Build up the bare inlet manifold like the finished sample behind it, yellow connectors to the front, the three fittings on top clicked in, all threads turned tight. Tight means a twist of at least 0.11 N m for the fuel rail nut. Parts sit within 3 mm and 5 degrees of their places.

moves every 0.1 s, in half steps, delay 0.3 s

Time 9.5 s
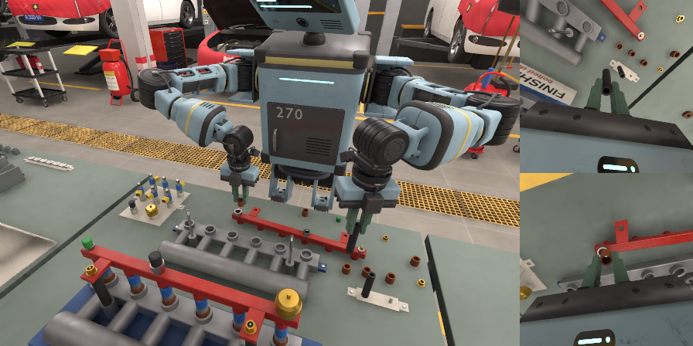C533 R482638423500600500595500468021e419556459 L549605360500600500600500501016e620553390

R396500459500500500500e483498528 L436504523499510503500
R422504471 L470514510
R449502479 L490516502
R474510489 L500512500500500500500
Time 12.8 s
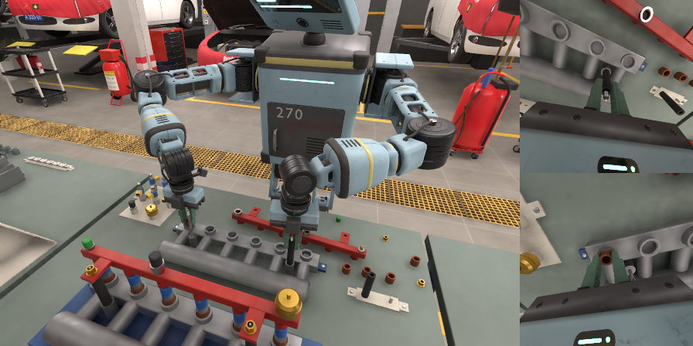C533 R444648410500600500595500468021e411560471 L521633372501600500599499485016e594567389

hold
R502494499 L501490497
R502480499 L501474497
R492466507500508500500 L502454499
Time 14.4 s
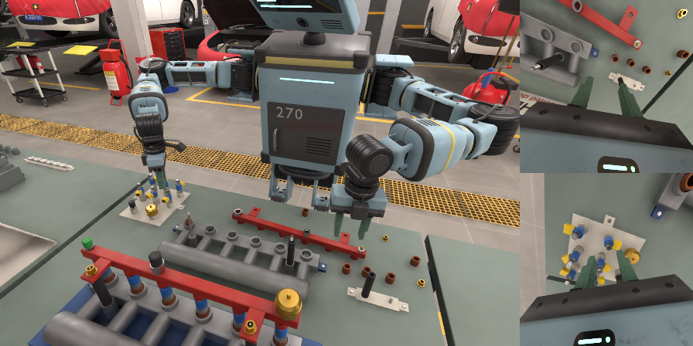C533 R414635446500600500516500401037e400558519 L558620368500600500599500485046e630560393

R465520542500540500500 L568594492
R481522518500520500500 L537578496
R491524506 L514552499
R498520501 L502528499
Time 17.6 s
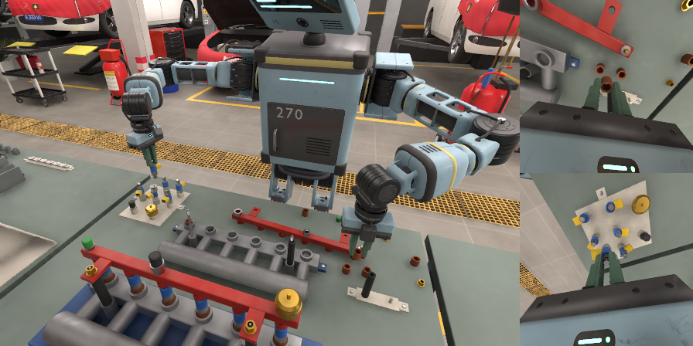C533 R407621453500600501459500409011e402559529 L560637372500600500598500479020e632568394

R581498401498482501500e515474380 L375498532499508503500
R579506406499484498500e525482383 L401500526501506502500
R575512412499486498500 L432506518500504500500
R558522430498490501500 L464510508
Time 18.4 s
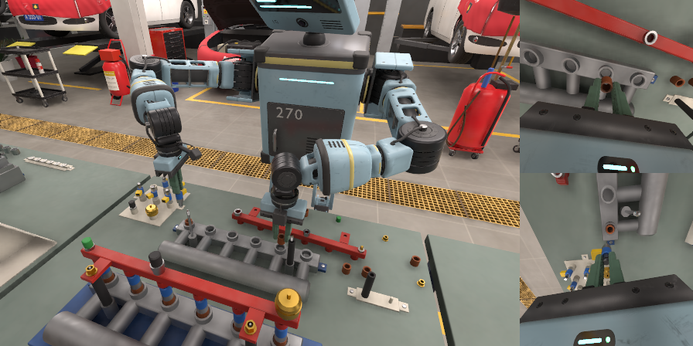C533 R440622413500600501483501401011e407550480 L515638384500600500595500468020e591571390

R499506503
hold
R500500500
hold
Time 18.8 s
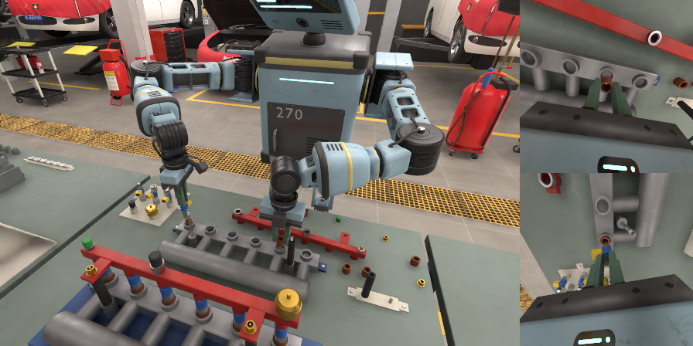C533 R443628409500600500484500401011e408553476 L515640384500600500595500468020e590572390

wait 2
R506504500500498500500 L501504504
R511510500500496500500 L503512507
R508518499 L502520506
R504524499500498500500 L501524502
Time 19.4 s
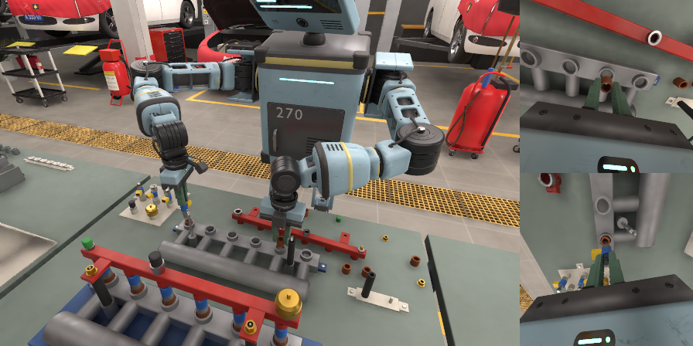C533 R443629410500600500484500401011e408553476 L515640384500600500595500468020e590572390

R500530500 L500526500
R500532500 L500526500
R500522500 L500518500
hold
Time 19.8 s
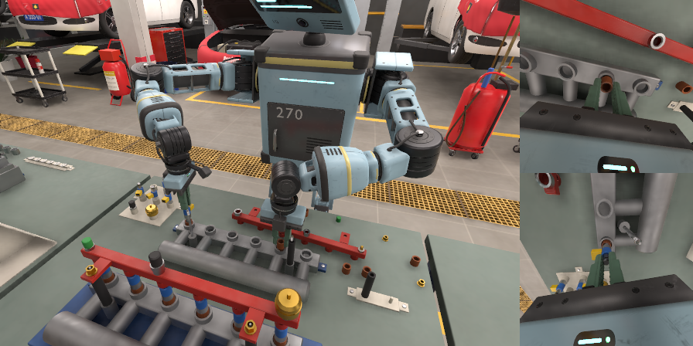C533 R445633409500600500486500401011e409554474 L515644385500600500595500468020e590574391

hold
R500504500500500500513 L500504500500500500514
hold
hold
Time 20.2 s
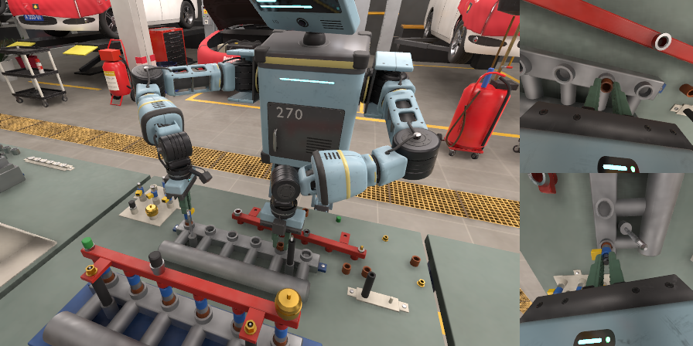C533 R445636410500600500486500401011e409556474 L515647385500600500595500468020e590575391

hold
R500490500 L504494499
R500474500e501482502 L506478498
R496462501500500500512 L511460496500500500512
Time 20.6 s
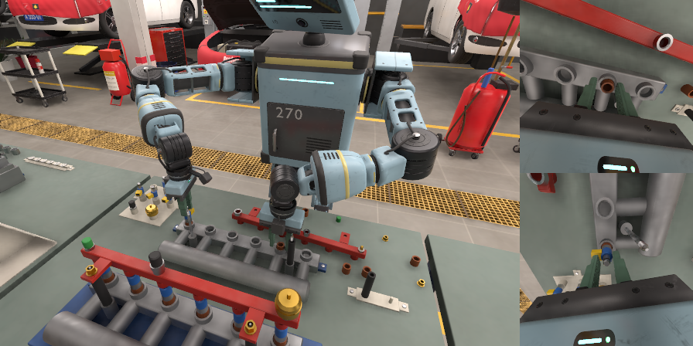C533 R444637410500600500486500401024e409557473 L515647385500600500595500468034e590575391

R492458507 L527454492
R477468524500504500500 L555462487
R458478540500506500500 L586474477
R436490560500508500500 L607488471
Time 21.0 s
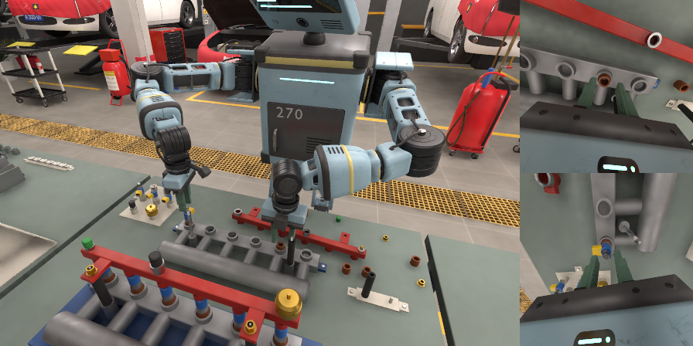C533 R444631410500600500486500401035e409554474 L517641384500600500595500468043e591573391

R418496575500510500500 L619500468
R406500584500514500500e474506609 L617512469
R405504587502516499500 L609526472
R410514583502514499500 L590542477
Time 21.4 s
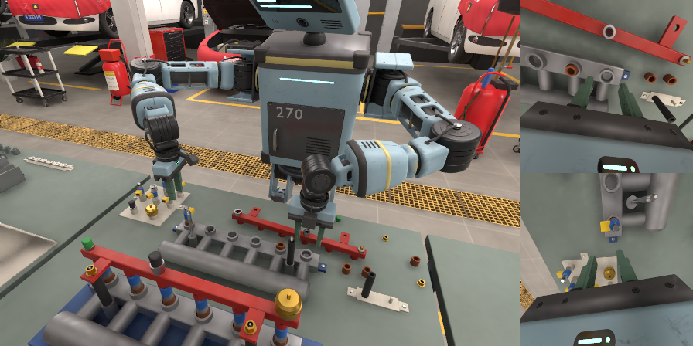C533 R433627420500600500481500402036e404553486 L536637379500600500595500468046e608569389

R415526579500510500500 L562556484
R431540564500508500500 L535554490
R452554543501506502500 L513542495
R473556524 L501526497
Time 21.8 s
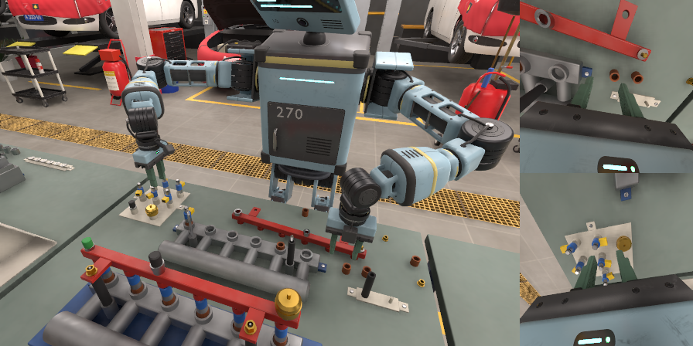C533 R413629438500600500471500404036e400555510 L558643373500600500595500468046e628570393

R488542509 L499512498
R498524501
R502510499
hold
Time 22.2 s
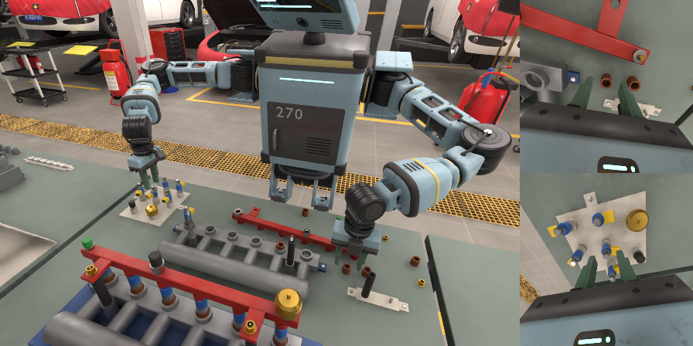C533 R404639447500600500468500405036e401559520 L560651372500600500595500468046e630574395

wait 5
L498506501
L498512501
L500514500
L500510500500500500460
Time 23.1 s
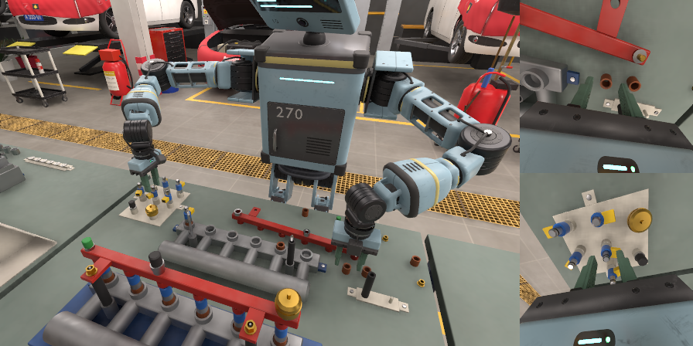C533 R404641447500600500468500405036e401560519 L560651372500600500595500468046e630574395

L500506500500500500460
L500502500500500500460
hold
L500500500500500500460
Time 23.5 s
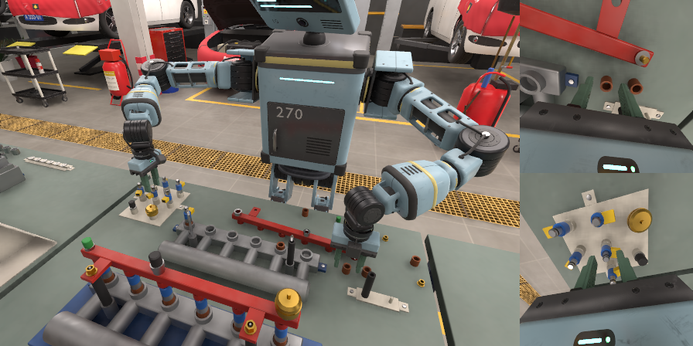C533 R404641447500600500468500405036e401560519 L560654372500600500595500468046e630575395

L500500500498500501472
hold
hold
L500496500
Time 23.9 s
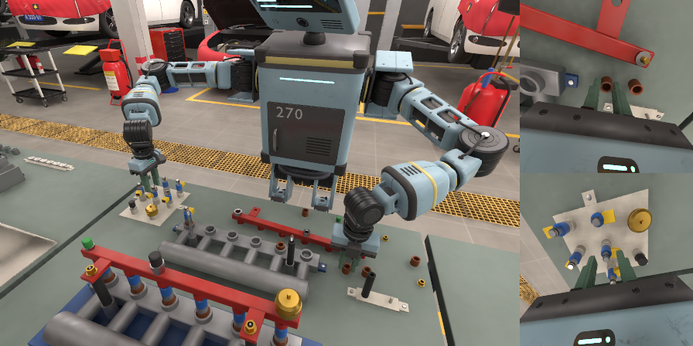C533 R404641447500600500468500405036e401560519 L560654372500600500595500468021e630575395

L497482499
L491462499
L470438505
L442424512502500499500e462464481
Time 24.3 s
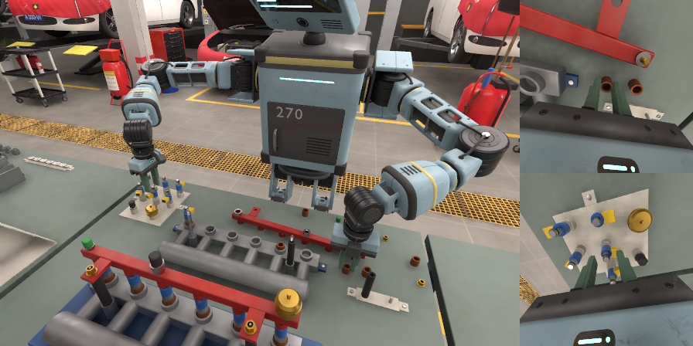C533 R404641447500600500468500405036e401560519 L560654373500600499595500468021e630575395

L410438516e428472475
L391464519e408488478
R499500498 L403484517
L432498512
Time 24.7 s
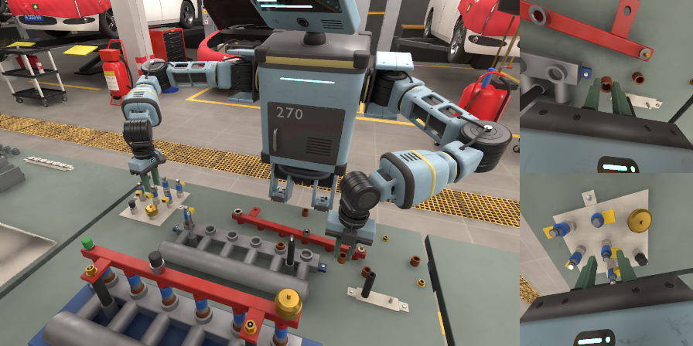C533 R405641447499600500468500405036e401560519 L554642374500600499595500468021e626570393

L464514508
L488518503
L498514501
hold
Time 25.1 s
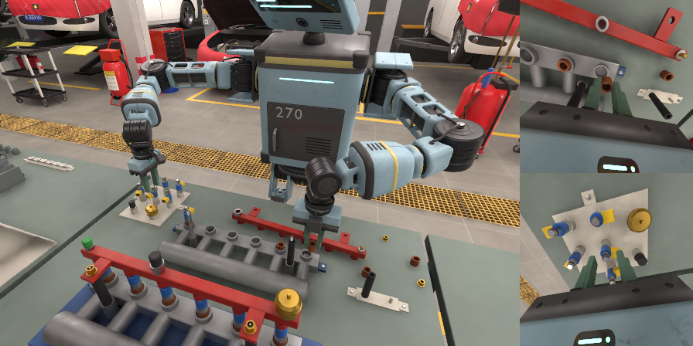C533 R404642446500600500468500405036e400560519 L534637377501600500595499468021e609569389

hold
hold
hold
hold
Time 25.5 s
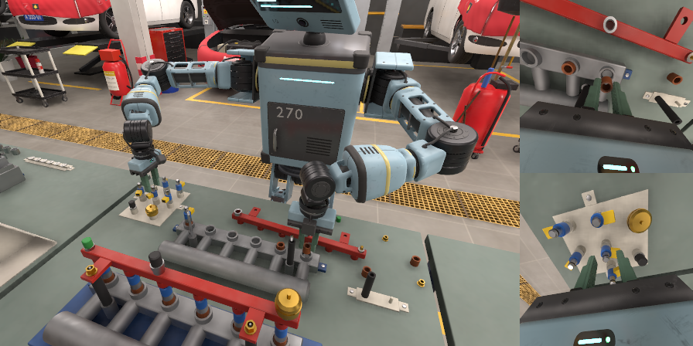C533 R404641446500600500468500405036e401560519 L532640378500600500595500468021e607570389

hold
R500506500 L501506504
R500510500499500498500 L504512509
R500510500 L505518507
R500508500 L501522502
L500528500
L500528500
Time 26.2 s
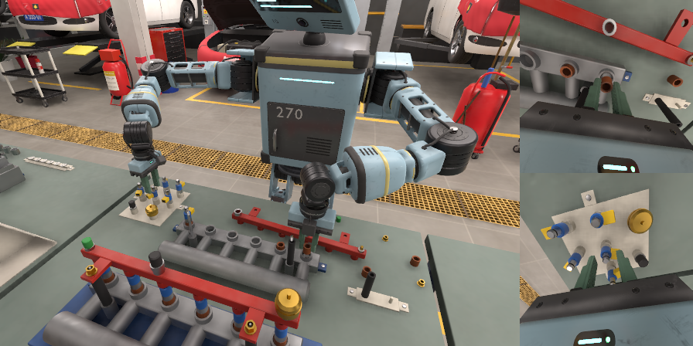C533 R404643446500600500468500405036e400560519 L533641379500600500595500468021e607571390

L500516500
hold
hold
R500500500500500500464 L500504500500500500514
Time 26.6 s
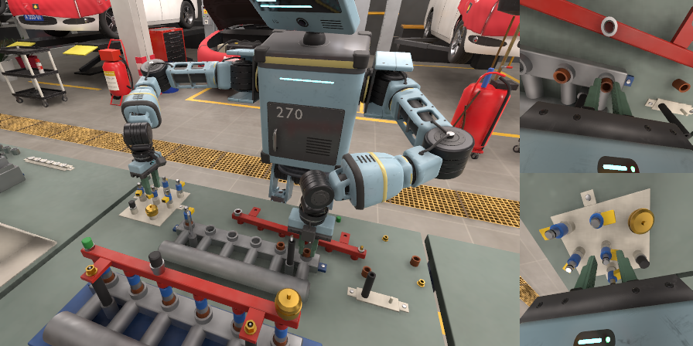C533 R404644446500600500468500405036e400560518 L533647379500600500595500468021e607574390

hold
hold
hold
hold
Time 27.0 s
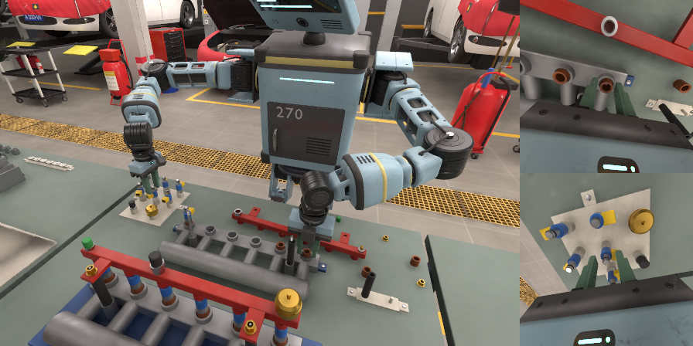C533 R404644447500600500468500405026e400560518 L533647379500600500595500468034e607574390

hold
R500498500 L503500501
R500482500 L503488501
R502462499 L504472499500500500512
R502436499500498500500 L514466497
R507420497500492500500 L532472494
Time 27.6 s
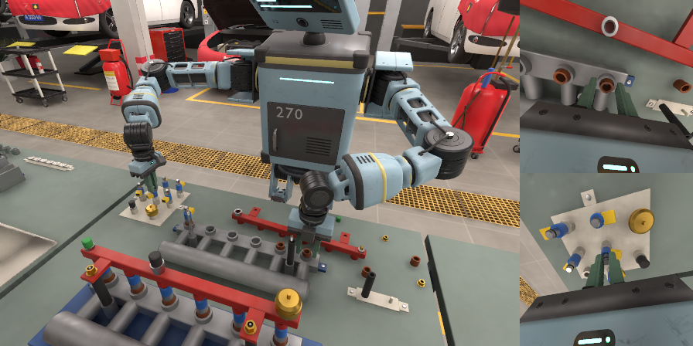C533 R404643447500600500468500405011e400560519 L533647379500600500595500468035e607574390

R527420487500470500500 L561484486
R552434473502444499500e497480471 L586494479
R581452455503420501500e496474446 L604500476
R602466442501406502500e499472421 L611502476
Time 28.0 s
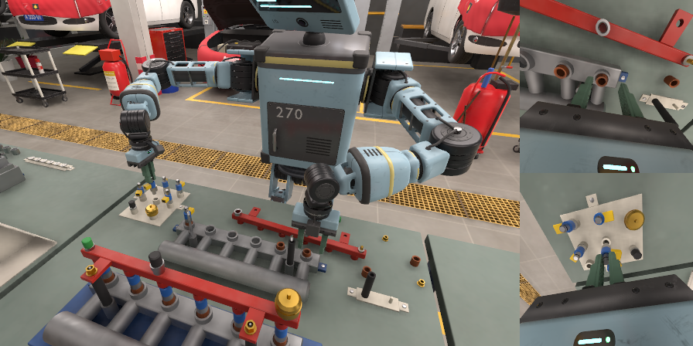C533 R405631446500600499471500404011e401559522 L536641378500600500595500468047e611571390

R613480438500402500500 L604506476
R615494437500402500500 L593520480
R617500437500402500500 L568536486
R617498437499402498500e530480385 L541546490
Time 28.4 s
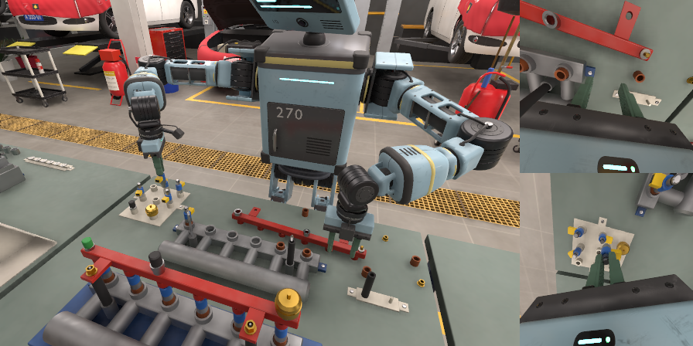C533 R421620437500600500525500403011e400554511 L557640373500600500595500468047e630569393

R615500437499402498500e541480385 L519544495
R615498437500402500500e549486386 L506532498
R617498437500402500500e560492386 L500516500
R617500437500402500500e569498391
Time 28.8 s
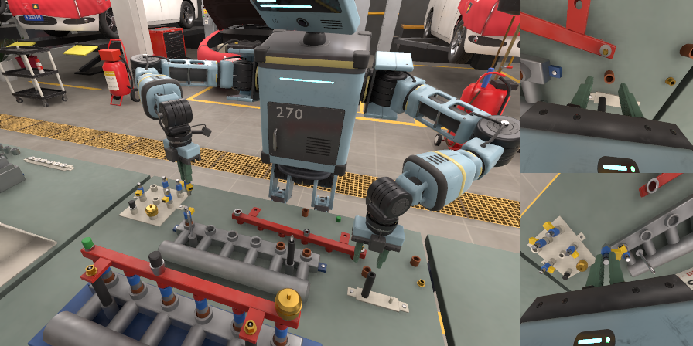C533 R446619424500600500584500445011e404550487 L572647370500600500595500468047e641571398

R615500437500402500500e576500399
R615498437500402500500e584502407
R615500437500402500500e591508415
R615500437499400498500e596510423
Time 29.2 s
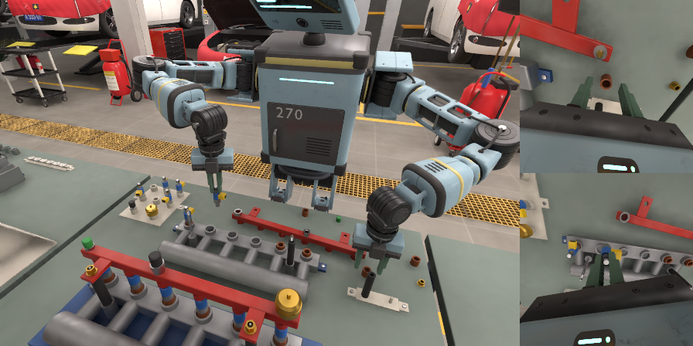C533 R471619410500600501599500515011e417548462 L573652370500600500595500468047e640573398

R613504438499400498500e602514432
R606512443500404500500e601522441
R585524454498416501500e584526456
R558536466497434499500e560530472
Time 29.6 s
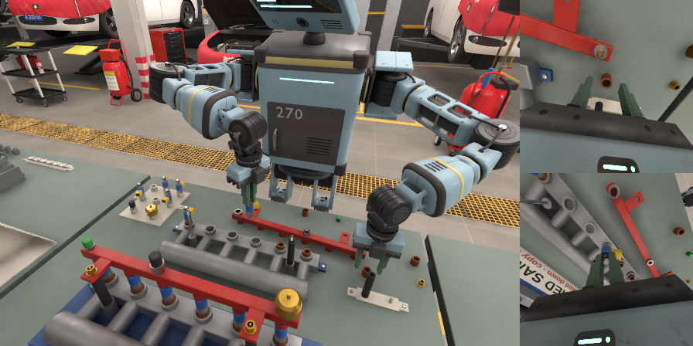C533 R496619396500600501563499578011e437549443 L573651370500600500595500468047e640572399

R529536480497462499500e533524487
R508530493
R500520500500498500500
hold
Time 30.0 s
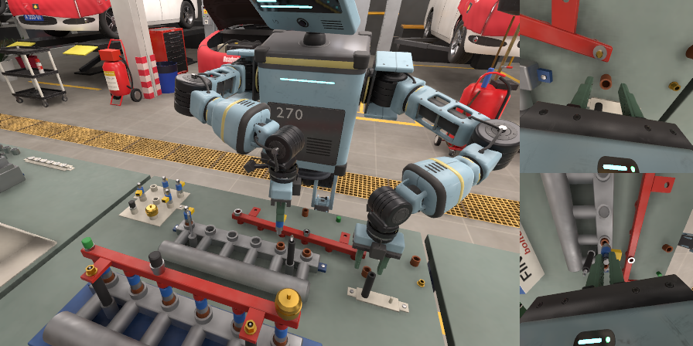C533 R515624386500600501505499600011e455554433 L573652370500600500595500468047e640573398

hold
hold
hold
hold
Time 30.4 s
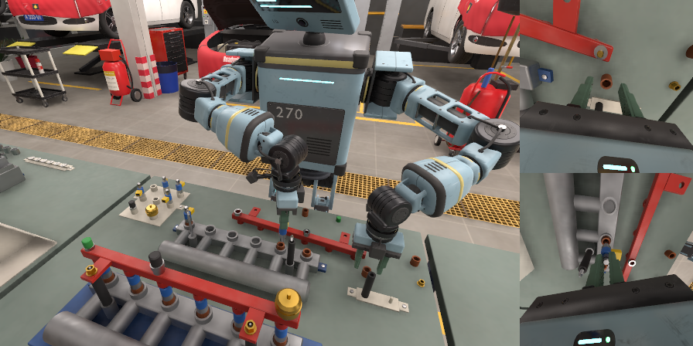C533 R516628386500600500499500600011e457557432 L573651370500600500595500468047e640573399

hold
R496506500 L500508500
R493514498 L500514500
R494520500 L500514500
R498524501 L500510500
R500530500
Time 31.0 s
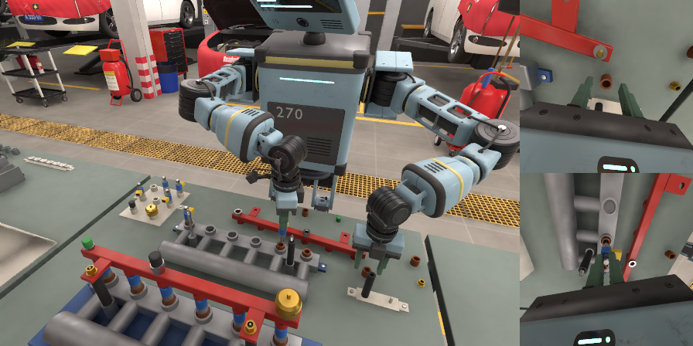C533 R516629386500600500499500600011e457557433 L573652370500600500595500468047e640573399

R500534500
R500522500
R500508500
hold
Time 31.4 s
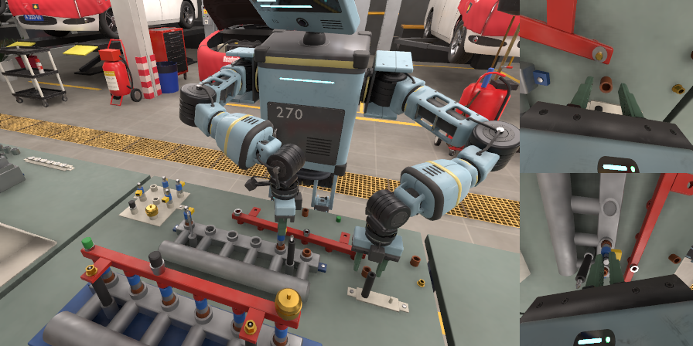C533 R515635386500600500499500600011e457560433 L573654370500600500595500468047e640574399

hold
R499502498500498500513 L499500498500500500460
L499500498500500500460
L500500500500500500460
hold
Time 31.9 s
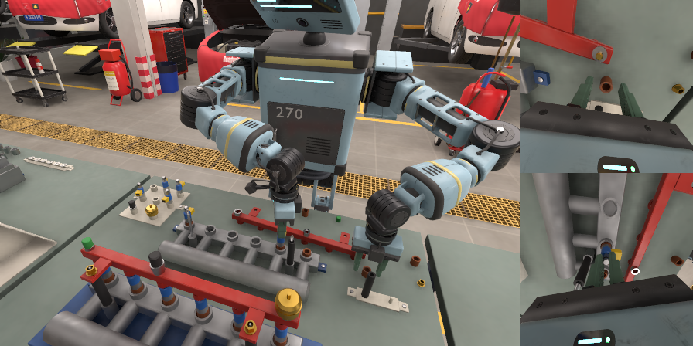C533 R515636386500600500499500600011e457562433 L573654370500600500595500468047e640574399

hold
hold
R500494500
R500482500
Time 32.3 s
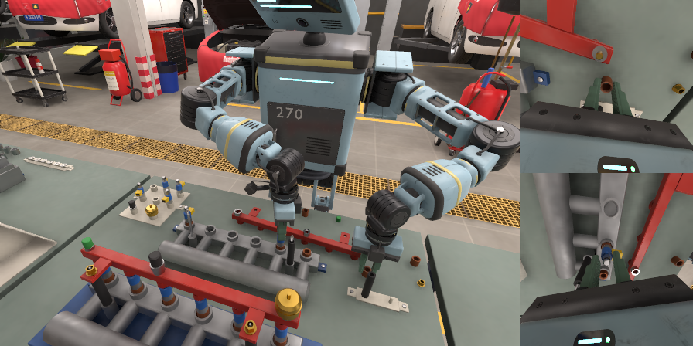C533 R515637385500600500498500600024e457562433 L573654370500600500595500468021e640574398

R500472500 L498490501
R499470503500502500500 L496474500
R487472510500508500512 L482448503
R467476520500518500500e463476515 L459420510e483464485
R438482533500534500500e436474528 L426406519e457458474
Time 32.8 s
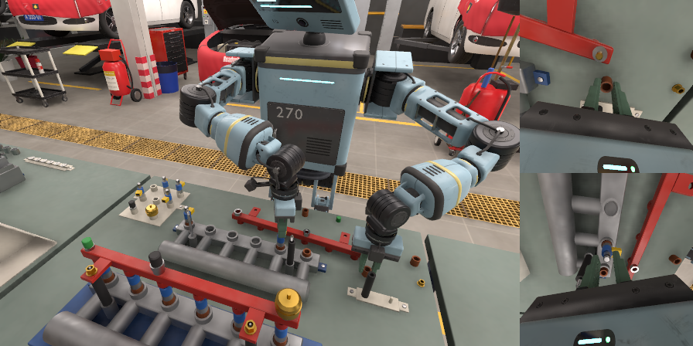C533 R515633385500600500498500600024e456560433 L573653370500600500595500468021e640574398

R408488551500550500500e410480544 L395410529
R389494563500560500500e393484562 L378426533
R382496566500566500500e394486574 L371440532
R383500568502568499500e398492585 L369458533
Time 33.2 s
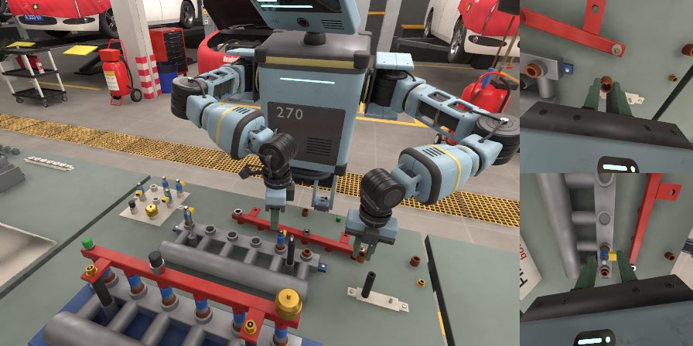C533 R509628389500600500513500599036e448555436 L565638372500600500595500468021e636567396

R383500570502568499500e406494593 L369472533501500502500
R383500568500568500500e413496601 L370486534
R381500569500568500500e422500608 L370496534
R381500569500568500500e433502613 L377502531
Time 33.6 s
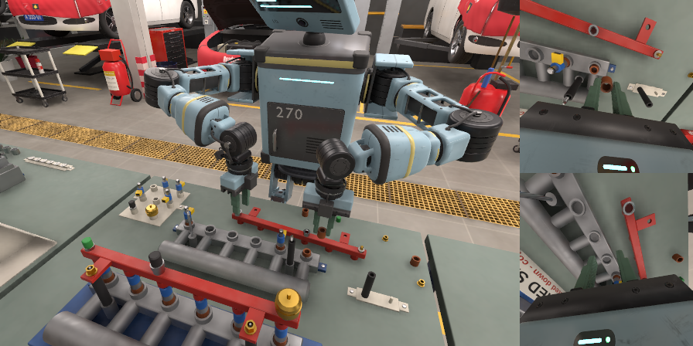C533 R484627404500600500557500582036e426553452 L537625379500600500595500468021e613562389

R381504569502568499500e443506617 L393508527
R383508568502568499500e455512619 L420518521
R383512568500568500500e467514618 L451530511
R386520566501564502500 L478548504
